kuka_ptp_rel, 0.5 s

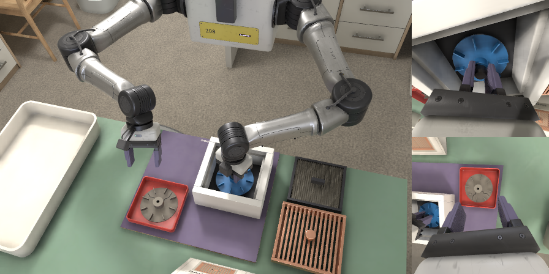R joints 92 30 -85 93 -111 77 52, 636 -97 189, 48 12 -87, 23 -97 0, 66. L joints 85 32 -90 94 -95 87 -142, 551 134 69, 0 0 -100, 41 91 0, 22. Torso joints 294. Base. Camera 1107 296 1062, -54 -23 -81, -29 95 -8

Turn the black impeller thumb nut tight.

L: PTP_REL {A1 -0.01, A2 -0.02, A3 -0.01, A4 -0.03, A5 0.04, A6 -0.02, A7 -4.06}
L: GRIP(32.5)
